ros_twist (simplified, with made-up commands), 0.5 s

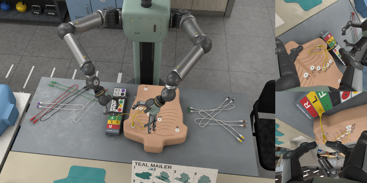R 658 -143 182, 25 51 -82, -89 46 1, 22, tips 0 -20 129, 23 103 129, 0 19 131, -23 103 129. L 719 12 243, 15 -62 -77, -70 -61 36, 103, tips 0 61 145, 23 -101 130, 0 -59 147, -23 -103 129. Base. Camera 1519 91 1571, -59 -7 -81, -9 100 -2

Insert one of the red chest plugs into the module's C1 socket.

right_twist: {linear: {x: -0.017, y: -0.078, z: 0.049}, angular: {x: -0.56, y: 0.43, z: -0.53}}
right_gripper: {position: 0.018}
right_thumb: {thumb_x: 0.000, thumb_y: 0.001, thumb_z: 0.001}
right_index: {index_x: 0.000, index_y: -0.002, index_z: 0.001}
right_middle: {middle_x: 0.000, middle_y: -0.003, middle_z: 0.000}
right_ring: {ring_x: 0.000, ring_y: -0.003, ring_z: 0.001}
left_twist: {linear: {x: -0.033, y: 0.020, z: 0.064}, angular: {x: -0.06, y: 0.20, z: 0.28}}
left_gripper: {position: 0.074}
left_thumb: {thumb_x: 0.000, thumb_y: -0.022, thumb_z: 0.000}
left_index: {index_x: 0.000, index_y: 0.000, index_z: 0.000}
left_middle: {middle_x: 0.000, middle_y: 0.034, middle_z: -0.005}
left_ring: {ring_x: 0.000, ring_y: 0.000, ring_z: 0.000}
cmd_vel: {linear: {x: 0.000, y: 0.000}, angular: {z: 0.000}}
